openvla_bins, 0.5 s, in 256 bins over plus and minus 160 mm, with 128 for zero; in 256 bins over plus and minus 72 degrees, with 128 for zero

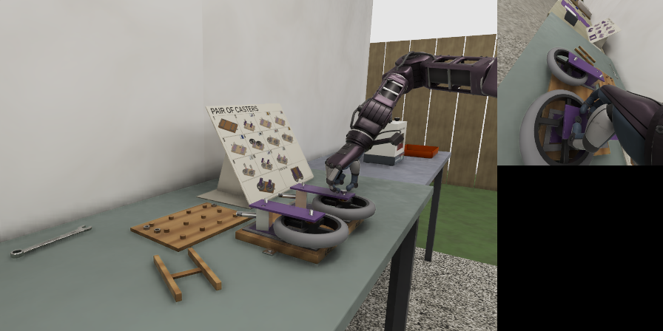R 222 64 813, 0 98 22, -90 10 -43, 11, tips 14 23 90, 14 56 92, 6 36 62, -8 34 54, -18 34 47. Base. Camera 307, 1 -98 -21

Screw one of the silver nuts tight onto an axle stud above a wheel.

127 128 127 129 81 119 34 128 128 128 128 128 128 128 128 128 128 128 129 128 128 129 128 128 128
